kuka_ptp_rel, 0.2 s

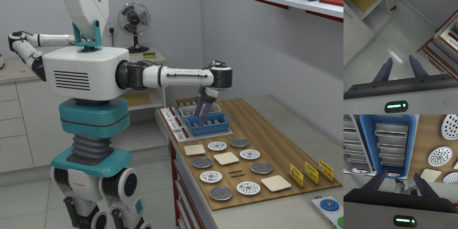R joints 81 75 -90 100 -72 83 79, 379 -340 922, -18 32 -93, -83 -56 -3, 98. L joints 125 64 -121 120 -97 69 56, 489 290 1040, 42 0 -91, 0 -100 0, 60. Torso joints 400. Base. Camera -1221 -1027 1665, 82 43 -38, 44 -90 -7

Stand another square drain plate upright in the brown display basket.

R: PTP_REL {A1 -4.05, A2 6.66, A3 -0.38, A4 -1.62, A5 8.09, A6 2.05, A7 -9.37}
